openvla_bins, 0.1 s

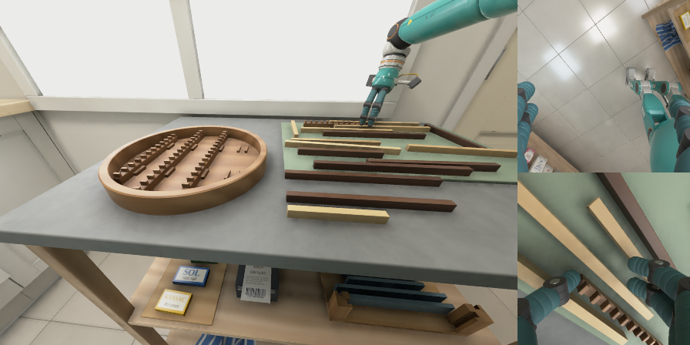R 354 -163 553, -18 92 34, -64 15 -75, 46, tips 0 -32 145, 12 31 147, -12 31 147. L -433 26 -257, 1 84 54, 69 -39 60, 126, tips 0 75 145, 12 -74 147, -12 -74 147. Base. Head -46 33. Camera 196, 0 -84 -54

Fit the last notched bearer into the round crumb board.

123 128 128 128 128 128 92 128 128 128 128 128 128 128 128 128 128 128 128 128 128 128 255 128 128 128 128 128 128 128 128 128 128 128 128 128 128
